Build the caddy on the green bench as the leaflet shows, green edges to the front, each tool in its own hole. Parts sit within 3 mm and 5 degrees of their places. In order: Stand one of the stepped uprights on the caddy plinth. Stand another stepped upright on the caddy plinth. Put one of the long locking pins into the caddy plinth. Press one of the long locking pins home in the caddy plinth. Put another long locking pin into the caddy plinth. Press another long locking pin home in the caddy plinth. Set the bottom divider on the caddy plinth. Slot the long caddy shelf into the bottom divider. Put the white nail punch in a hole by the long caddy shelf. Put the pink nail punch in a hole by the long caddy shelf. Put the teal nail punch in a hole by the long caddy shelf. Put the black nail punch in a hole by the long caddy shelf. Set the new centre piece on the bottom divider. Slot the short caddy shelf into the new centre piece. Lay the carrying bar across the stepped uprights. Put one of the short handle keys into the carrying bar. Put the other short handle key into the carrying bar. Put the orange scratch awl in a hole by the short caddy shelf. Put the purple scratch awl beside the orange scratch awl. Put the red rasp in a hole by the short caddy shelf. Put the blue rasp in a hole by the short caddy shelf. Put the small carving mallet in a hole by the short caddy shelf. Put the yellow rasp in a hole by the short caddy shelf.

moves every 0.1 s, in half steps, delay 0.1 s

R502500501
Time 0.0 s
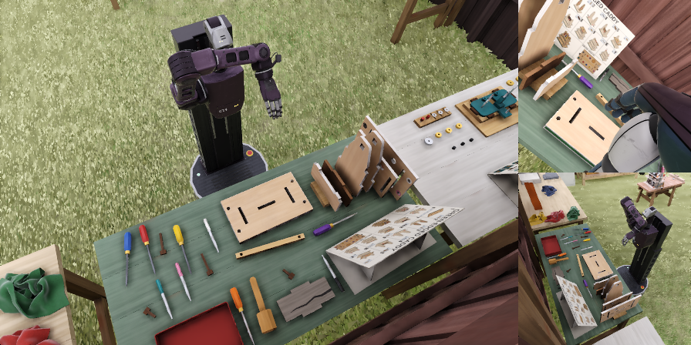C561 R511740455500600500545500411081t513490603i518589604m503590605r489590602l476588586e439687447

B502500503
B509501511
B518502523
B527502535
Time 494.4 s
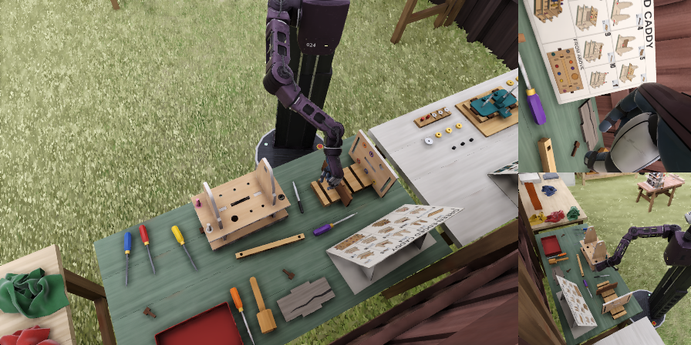C561 R566773387456581461566500425014t512521604i513559605m505537563r492534555l482532550e518709451

B525471578
B525471579
B525471579
B525472578
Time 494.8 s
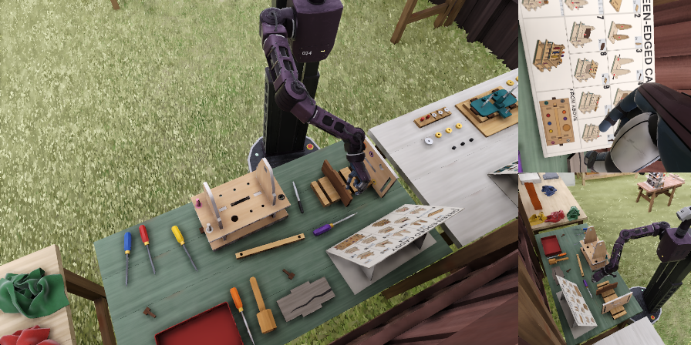C561 R591773382466581452581500442014t512521604i513559605m505537563r492534555l482532550e530709433

B524473575
B523474571
B521476565
B518478558
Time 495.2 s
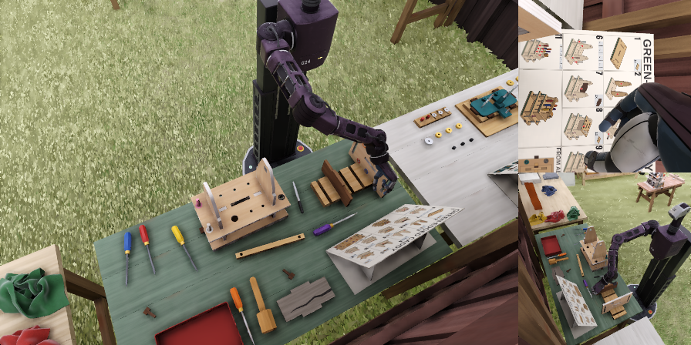C561 R616773383477581445592500462014t512521604i513559605m505537563r492534555l482532550e544709420

B515482549
B512485540
B509489530
B505493519
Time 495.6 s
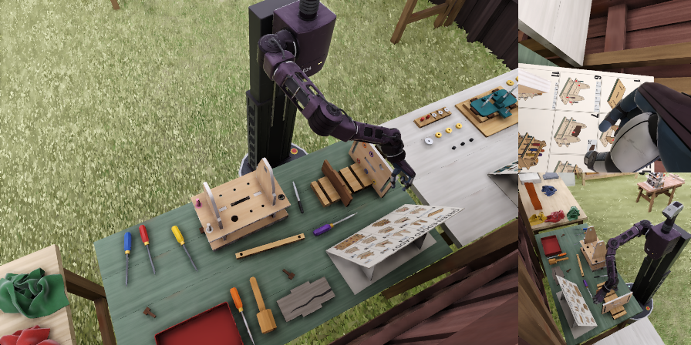C561 R630773387485581443597500475014t512521604i513559605m505537563r492534555l482532550e553709414

B503496509
B500497506
B498494512
B497490523
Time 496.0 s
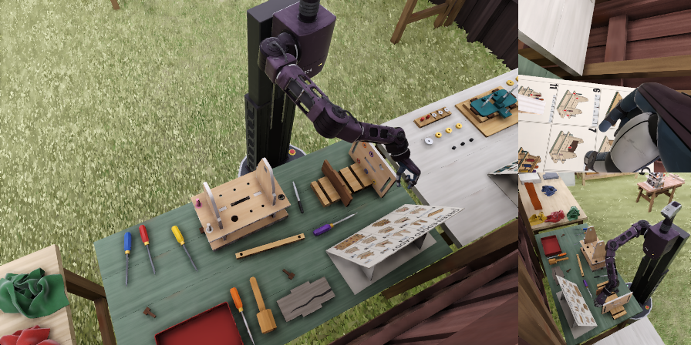C561 R634773389488581442598500479014t512521604i513559605m505537563r492534555l482532550e555709413

B497484534
B496480543
B495476551
B494472559
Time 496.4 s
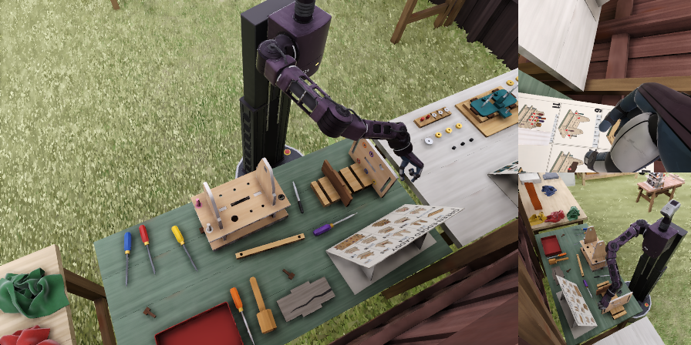C561 R640773397494581441599500489014t512521604i513559605m505537563r492534555l482532550e560709413

B494468566
B494466573
B494465576
B493463578
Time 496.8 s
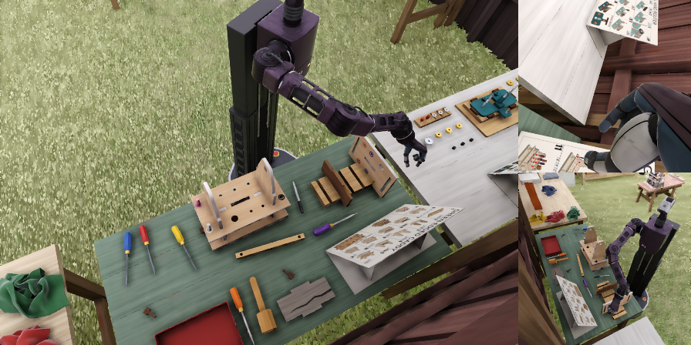C561 R649773418507581441599500512014t512521604i513559605m505537563r492534555l482532550e567709415

B493462580
B493463579
B494464578
B494465575
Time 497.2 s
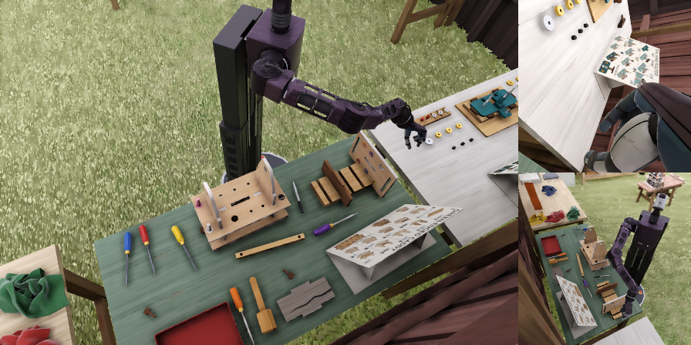C561 R654773441521581445593500536014t512521604i513559605m505537563r492534555l482532550e575709418

B494466571
B494469565
B495473558
B495477549
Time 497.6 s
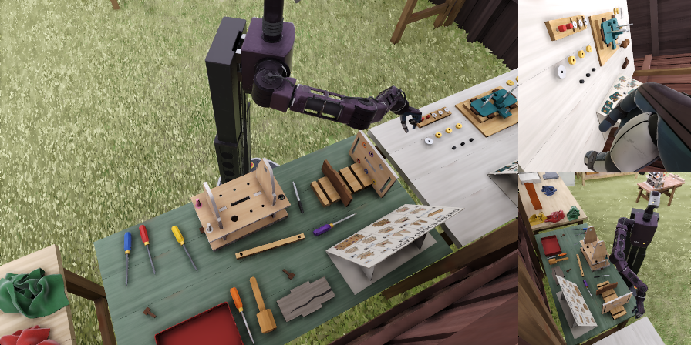C561 R654773458531581450586500552014t512521604i513559605m505537563r492534555l482532550e581709422

B496481540
B497486531
B498491521
B499495510
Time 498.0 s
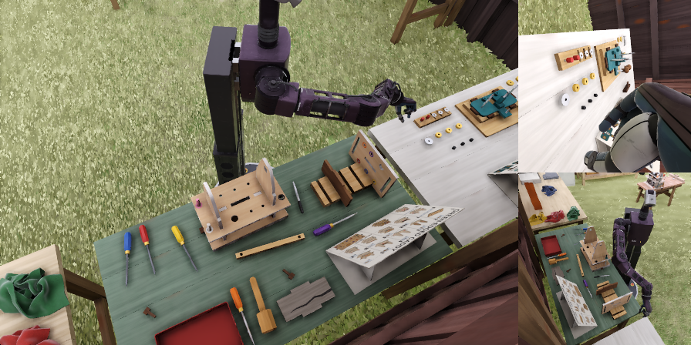C561 R652773469536581453579500561014t512521604i513559605m505537563r492534555l482532550e583709425

hold
hold
R479494492500490496500
R458488481499480493500
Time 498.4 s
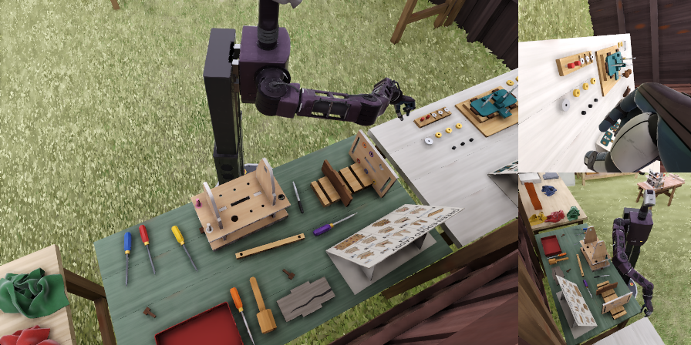C561 R652773470537581454578500562014t512521604i513559605m505537563r492534555l482532550e583709423

R437484470501470489500
R428482466501466489500
R425484462501462489500
R426484461503460490500e467488401
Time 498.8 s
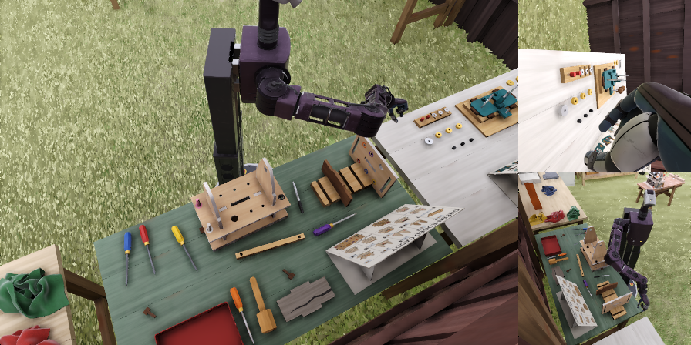C561 R641770465551577463564494577014t512521604i513559605m505537563r492534555l482532550e580706404

R428488462503460490500e461490404
R428490462503462490500e454494408
R428494460504460493500e448496411
R431494459503460495500
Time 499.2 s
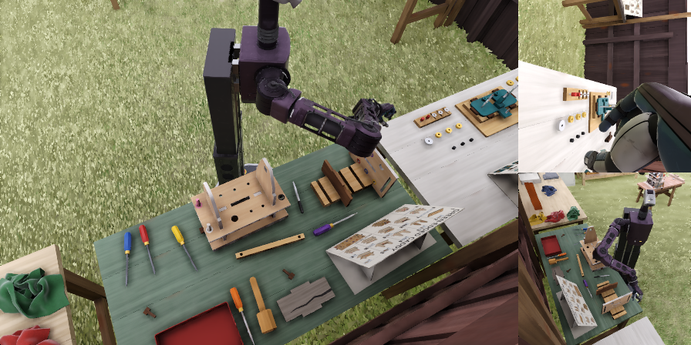C561 R625767456566574483537488592014t512521604i513559605m505537563r492534555l482532550e571705385

R435498461504460496500
R437500460504460496500
R437504460504460497500
R438508458504458497500
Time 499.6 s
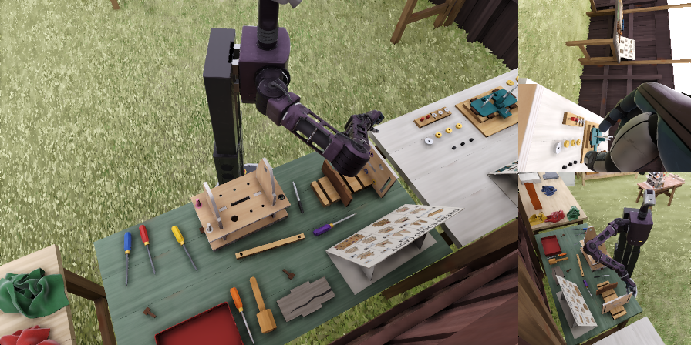C561 R614766449570572501514485598014t512521604i513559605m505537563r492534555l482532550e558705370

R440510459503458499500
R443512458503458499500
R445514457502460501500
R446516455502460501500
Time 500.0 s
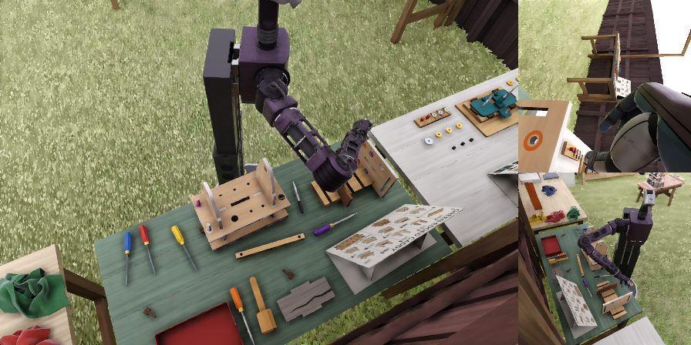C561 R602768441567570522486483598014t512521604i513559605m505537563r492534555l482532550e544707361

R447518458500458500500
R450520457499458502500
R452522458498460504500
R453524459498460504500
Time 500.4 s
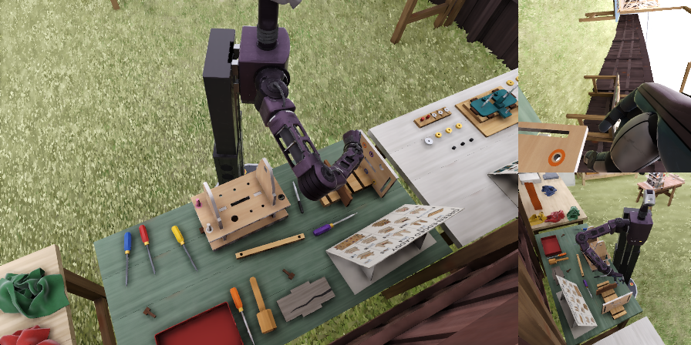C561 R592772433559571540460483590014t512521604i513559605m505537563r492534555l482532550e536708357

R453528459498458504500
R456528458496458503500
R458530459496460503500
R458532459495460502500
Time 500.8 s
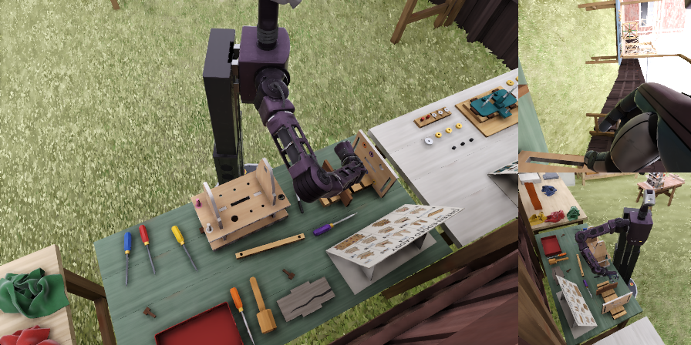C561 R582777425544572553437483576014t512521604i513559605m505537563r492534555l482532550e535709356

R457534461495460502500
R460536460493458501500
R462538461493458501500
R462538461492460503500
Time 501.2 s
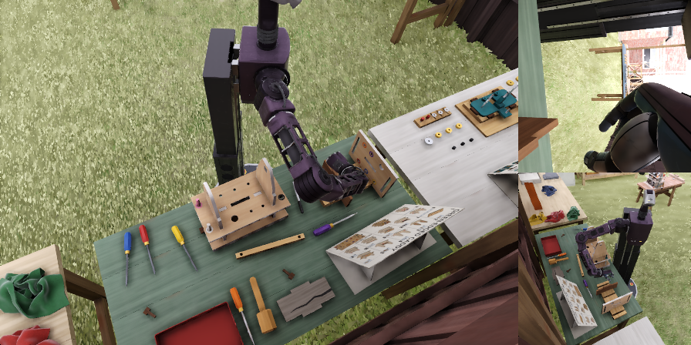C561 R573784417528574561418485556014t512521604i513559605m505537563r492534555l482532550e537711358

R462540461491460500500
R463542462491460500500
R463542462490460497500
R463542462490460497500
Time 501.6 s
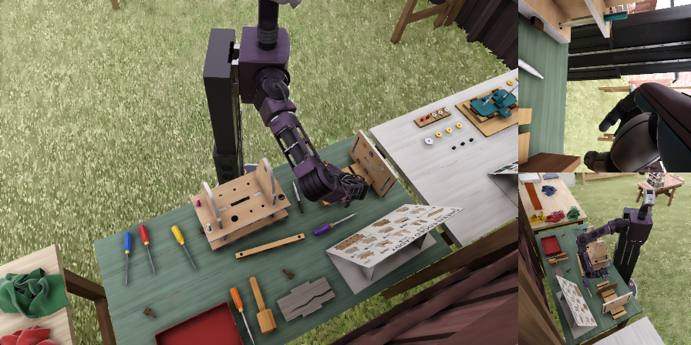C561 R565792409511577562406487533014t512521604i513559605m505537563r492534555l482532550e540714360

R462544461490460497500
R456546458490460497500
R448550456489462495500
R443550453488464492500
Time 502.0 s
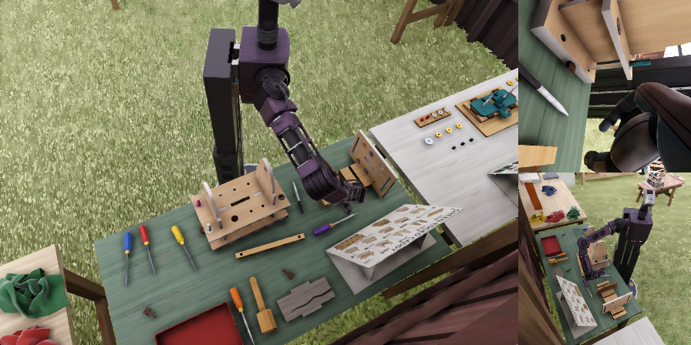C561 R557801400496581559401491506014t512521604i513559605m505537563r492534555l482532550e542717361

R446544460490468493500e497508501
R458532468493474496500e504502502
R477518484495484497500e502502501
hold
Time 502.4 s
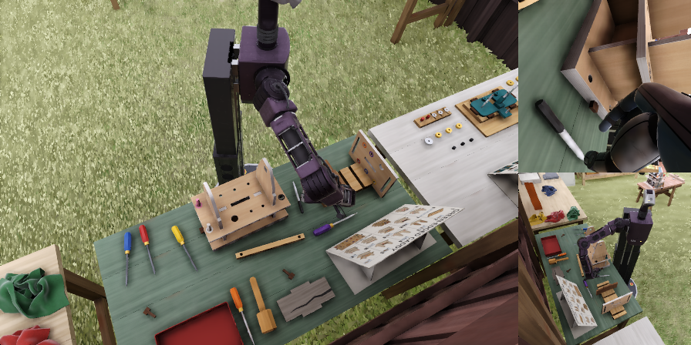C561 R547810392488584553401495486014t512521604i513559605m505537563r492534555l482532550e542718361

R499500502
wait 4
R501500503
hold
hold
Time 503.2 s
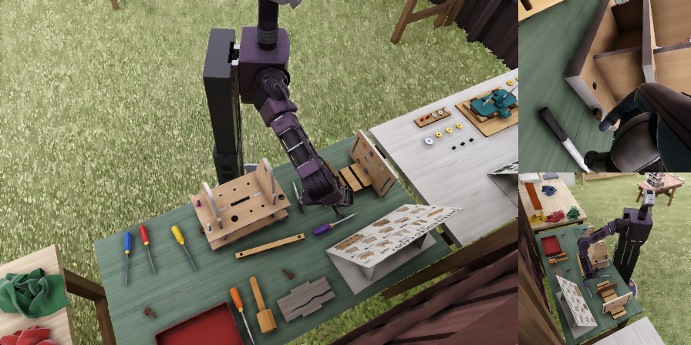C561 R547810392488585552401495485014t512521604i513559605m505537563r492534555l482532550e542718361

hold
R493524492500498500500
R487548480500494500500
R485560477500494500500
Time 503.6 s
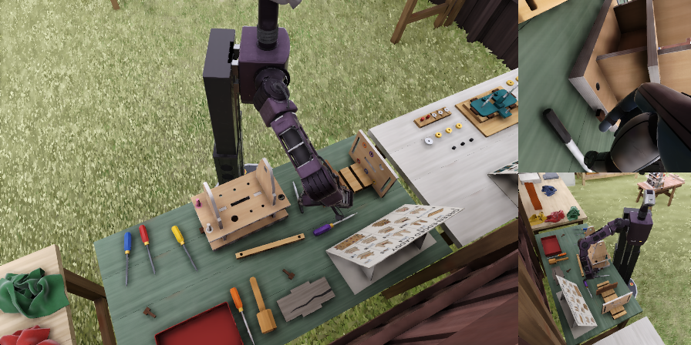C561 R545815390487585552401495484014t512521604i513559605m505537563r492534555l482532550e542721363

R487556480500494500500
R492548489
R495536497498498499500
R497522501
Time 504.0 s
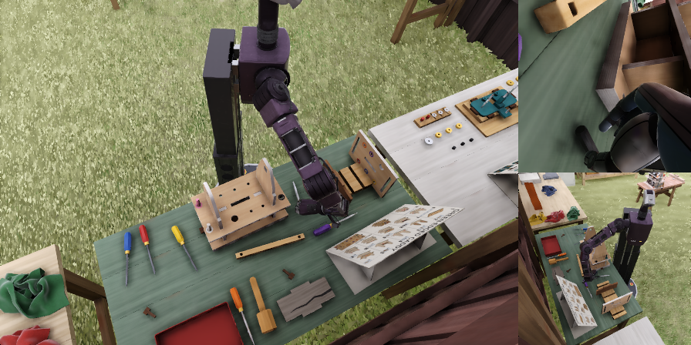C561 R544825387485584552402495481014t512521604i513559605m505537563r492534555l482532550e544728367

R499508502
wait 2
R499500502
R499502502
R499504502
R499498502
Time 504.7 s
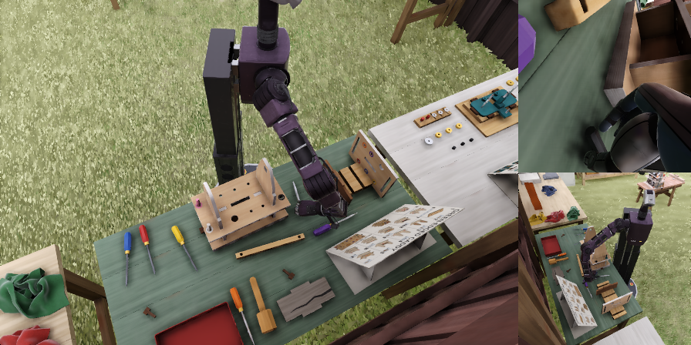C561 R544826387486585551402495481014t511521604i513559605m505537563r492534555l482532550e544729368

hold
hold
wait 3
Rt500504500i500496500
R501500503
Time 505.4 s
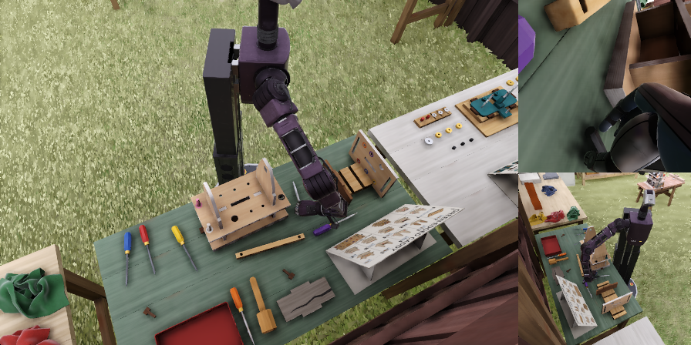C561 R544826387485585551402495481013t512521604i513558605m505537563r492534555l482532550e544729367

Rt500504500i500496500
Rt500504500i500496500
Ri500496500
Rt500503500i500496500
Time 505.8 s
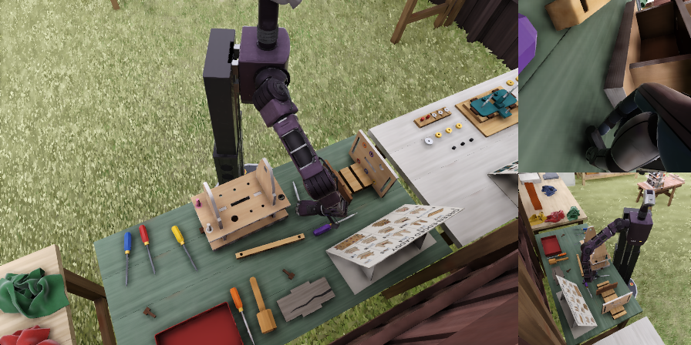C561 R544826387485585551402495481006t512526604i513553605m505537563r492534555l482532550e544729368

Rt500504500i500495500
Ri501495500
Rt501500500i500499500
Rt501507498i501493497m500500499r500500499
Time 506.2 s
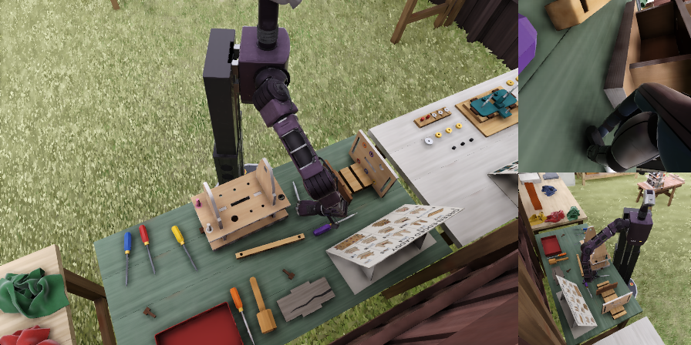C561 R544826387485585551402495481003t512527605i513550606m505537563r492534555l482532550e544729368

Rt502513496i502487495m500500497r500500497l500500498
Rt502516494i503485494l501500498
Rt502516494m500500497l501500498
Rm500500497r500500498l501500498
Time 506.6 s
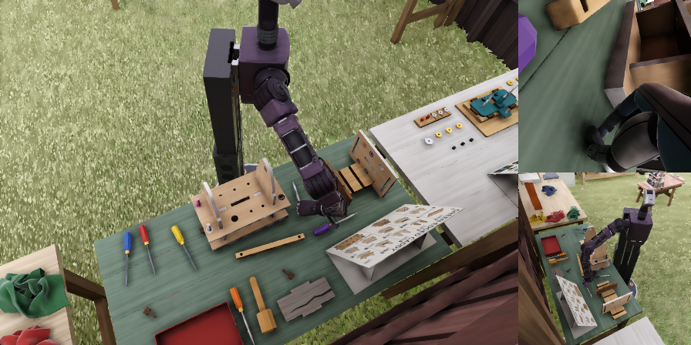C561 R544826387486585551402495481001t512529604i514549605m505537559r492534553l483532548e544729368

Rt501510497i500490496r500500498
Rt501506499i500493498m500500497r500500498l500500498
Rr500500498
Rt501507498i501493498m500500497r500500498l500501499
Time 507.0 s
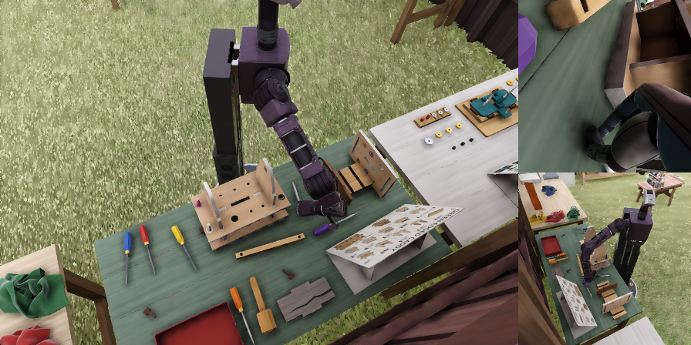C561 R544826387485585551402495481002t512528605i513549605m506537556r492534550l483533545e544729368

Rr500501498l500501499
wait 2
R498492504494500499500
R498484504487500498500
R497476505482500496500
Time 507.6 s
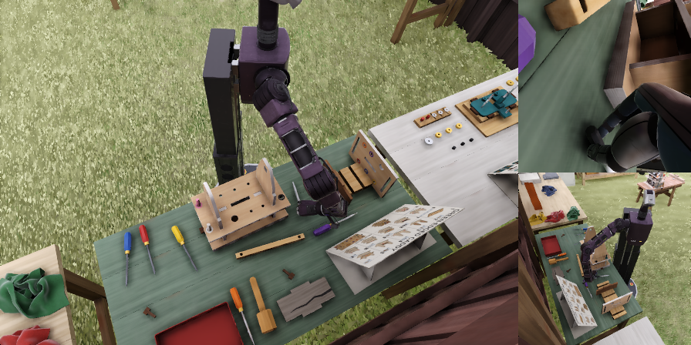C561 R544825387486586549402495481002t512528604i513549605m506537554r492535549l482533544e544727367

R497470510478500496500
R496462513471500495500t501509497m500501500r499501499l500501499
R496456516467500495500t502510497i502491497m500501499e493466483
R497452519463500493500t502512496i502489496e494470486
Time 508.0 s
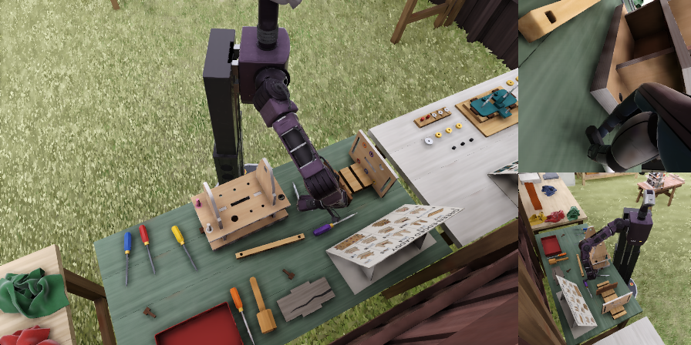C561 R543819388489593534402495482002t512528604i513549605m506537554r492535548l482534544e544720363

R496454522461500494500t502513496i502487495r500501499l500501499
R494456526461500494500t502515495i502486494
R494458530461500494500t502516494i503484493
R495458533462500492500i503485494
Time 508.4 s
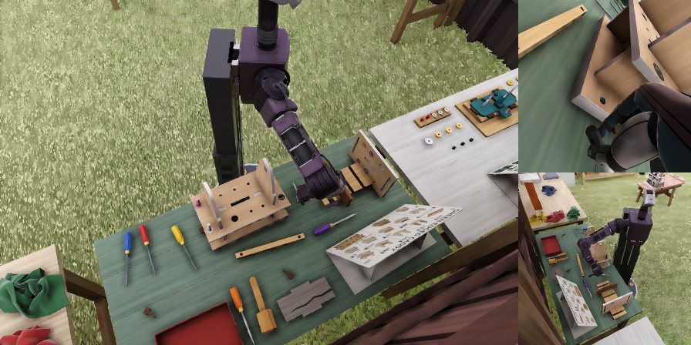C561 R543810391494599508402495483002t513529604i514548605m506538553r491536547l482535543e546715363

R493460532462500492500e541488525
R492464534462500492500e548494533
R492468538461502494500e556502544
R493470541461502494500e563506556
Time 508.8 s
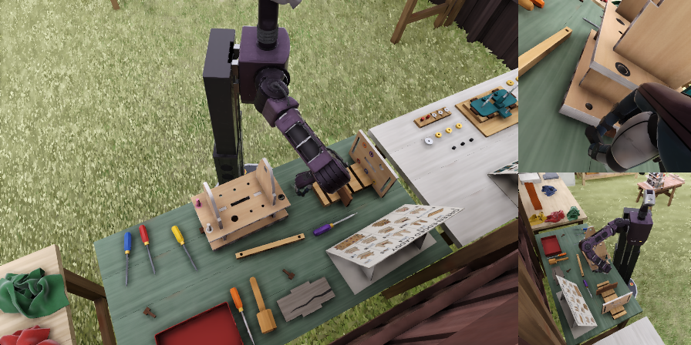C561 R542803397500598481401496483001t512529604i516549605m506538553r491536547l482535543e555714369

R492470543461500494500e572500570
R491470545462500492500e572502583
R488470546462500492500e572500594
R488466546460502491500t504515494i500484493m500500499e564500599
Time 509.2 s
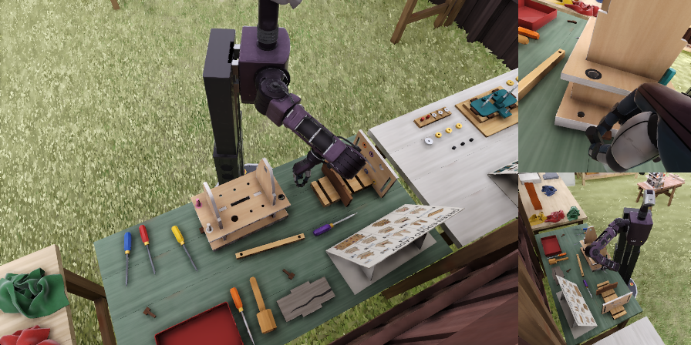C561 R540797404505590456401497484001t512529604i516549605m506538553r491536547l482535543e569715385

R490460547462502492500e555498604
R491458540467500495500e542494590
R493462532475500496500i503485494e531486572
R496474518486502497500e515490541
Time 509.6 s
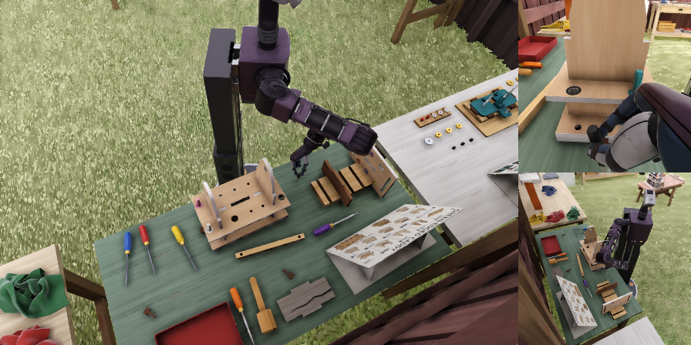C561 R539788413509575434401498485002t513529604i513548605m506538552r491536547l482535543e579713403

Re505494516
hold
hold
hold
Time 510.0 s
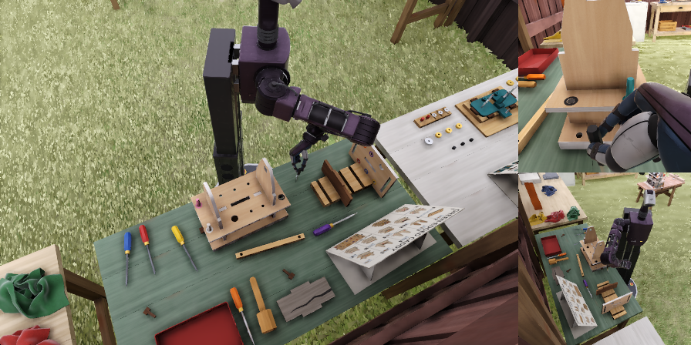C561 R538786413509573432401499486002t513529604i514549605m506538552r491536547l482535543e580712405

R500496504499510502500e502488501
R501494503497520501500e504478502
R504492502498530499500
R504492502498536499500
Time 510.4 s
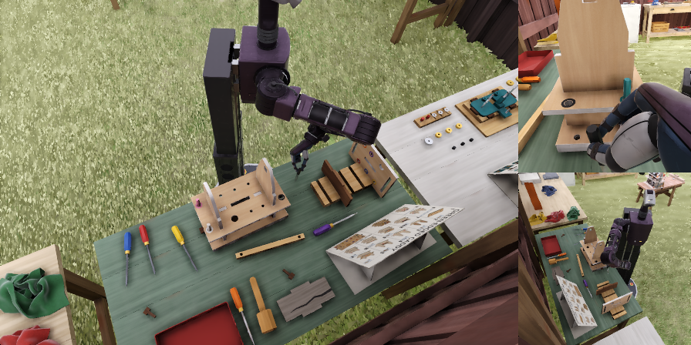C561 R539786413503572431400498494002t513529604i514549605m506538552r491536547l482535543e580709404

R504488502497540501500
R504488504497540501500
R507486508497538501500
R508484511497538501500
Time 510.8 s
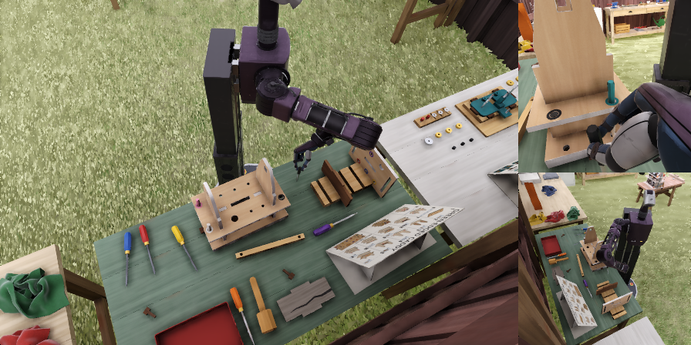C561 R539783414481571432403498525002t513529604i514549605m506538552r491536547l482535543e577706396

R509482513497540501500
R509482513497540501500
R511480514496540503500
R513478515496538503500
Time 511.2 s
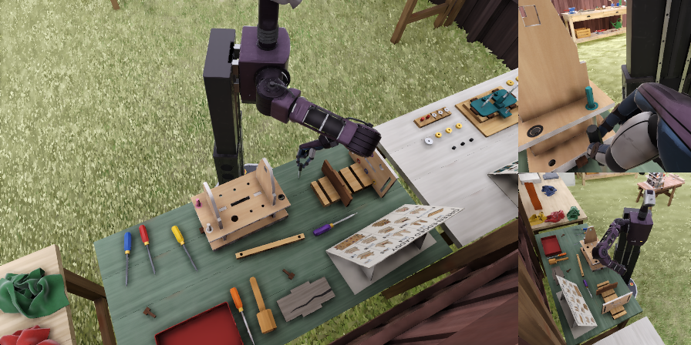C561 R540780416465570438412498547002t513529604i514549605m506538552r491536547l482535543e573704388

R516478517497538501500
R518476518497540501500
R520474519496540503500
R521472520498540504500
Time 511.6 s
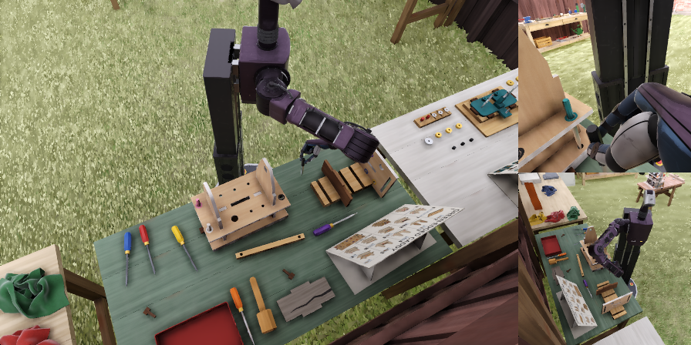C561 R544775419448568449428498569002t513529604i514549605m506538552r491536547l482535543e570701382

R521472520498538504500
R523472521499540502500
R528470521499540502500
R530468521499540502500
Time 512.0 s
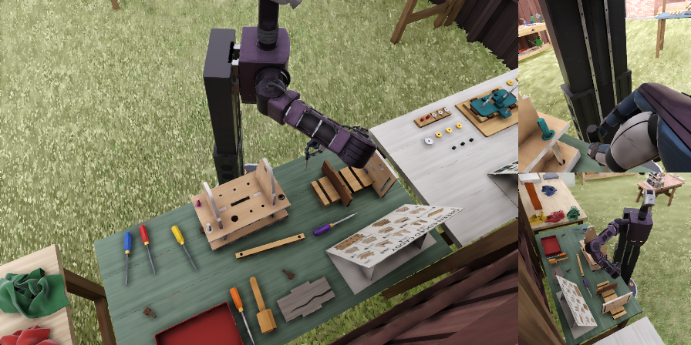C561 R549769424434567466453497588002t513529604i514549605m506538552r491536547l482535543e565699377

R532466521498538504500
R533464519498538504500
R535464520498540504500
R535462520501540503500
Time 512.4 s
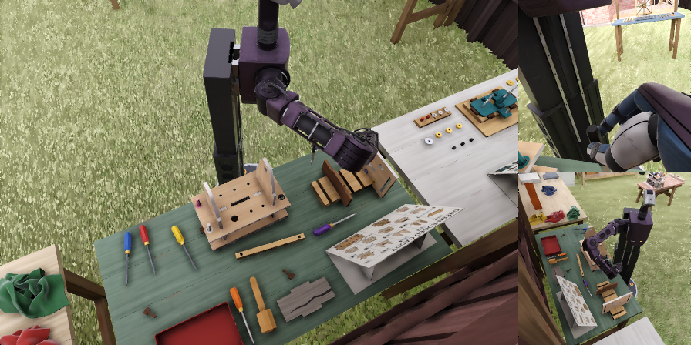C561 R555763428426565482474497597002t513529604i514549605m506538552r491536547l482535543e561696373

R538460517501540503500
R539460515501538503500
R542460514499538502500
R542458514499538502500
